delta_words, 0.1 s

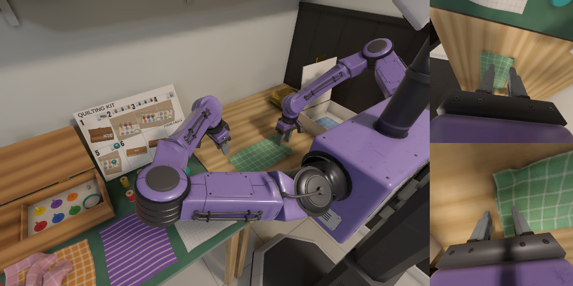R 321 700 784, -2 100 -1, -85 -3 -52, 44. L 20 558 587, 25 95 18, -57 0 82, 30. Base. Camera 717, -1 67 74, 100 2 0

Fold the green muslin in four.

R down 6 tipaway 0 L right 0 B500500500
